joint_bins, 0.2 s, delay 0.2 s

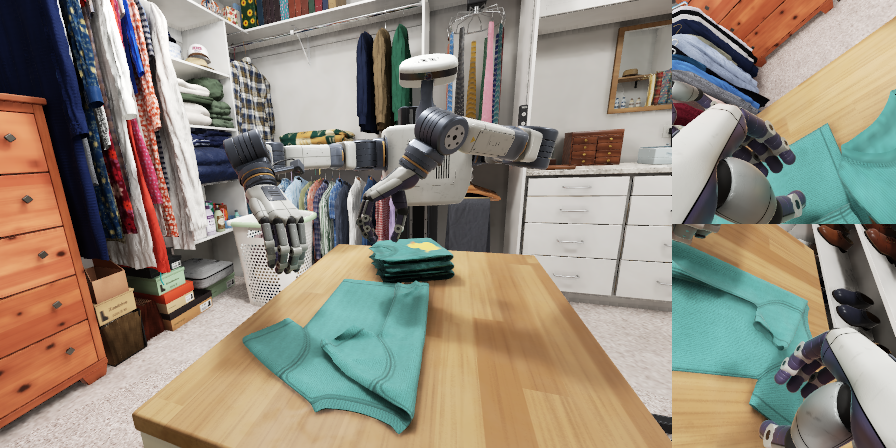R joints 91 60 -88 72 107 -59 -38, 655 -391 103, 7 -7 -100, 72 69 0, 36, tips 15 21 124, 21 72 125, 4 72 125, -13 73 122, -28 74 109. L joints 89 -8 -79 51 105 -68 -47, 566 -205 119, 7 -1 -100, 19 98 0, 25, tips 15 -27 124, 21 -67 126, 4 -67 126, -12 -68 122, -28 -70 109. Torso joints 558. Base. Camera 1159 -267 282, -97 -6 -22, -5 100 -5

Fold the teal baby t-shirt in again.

127 118 126 109 134 129 118 96 128 128 128 128 128 128 128 128 128 128 128 128 128 128 128 127 116 126 115 129 129 125 67 128 128 128 128 128 128 128 128 128 128 128 128 128 128 128 127 128 128 128
